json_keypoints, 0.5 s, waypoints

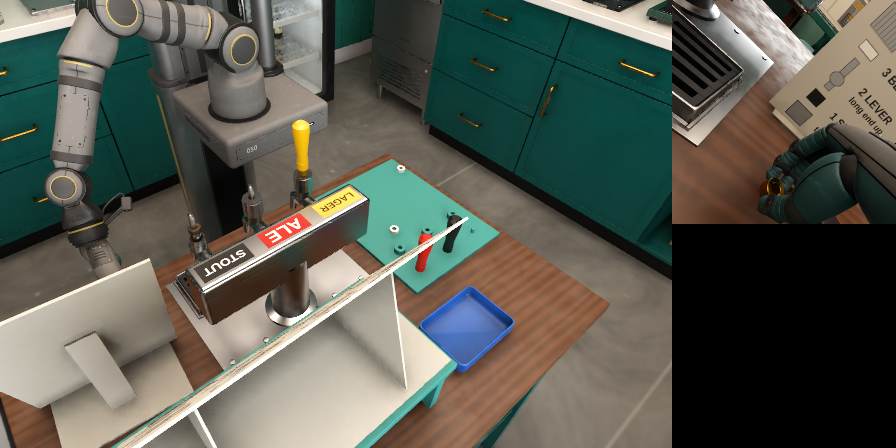R 316 -426 34, 0 1 -100, 98 -18 0, 12, tips 13 25 105, 21 50 105, 5 49 106. Base. Camera 968 -458 747, -54 46 -71, 63 77 2
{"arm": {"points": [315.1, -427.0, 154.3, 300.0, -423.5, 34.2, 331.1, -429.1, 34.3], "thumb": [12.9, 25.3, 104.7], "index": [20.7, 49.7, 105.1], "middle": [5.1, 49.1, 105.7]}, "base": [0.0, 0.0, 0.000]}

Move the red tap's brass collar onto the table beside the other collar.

{"arm": {"points": [315.4, -426.2, 133.0, 305.3, -424.3, 13.0, 324.9, -427.8, 13.0], "thumb": [13.0, 35.2, 101.9], "index": [19.8, 45.9, 103.9], "middle": [5.2, 44.5, 103.7]}, "base": [0.1, 0.0, 0.000]}
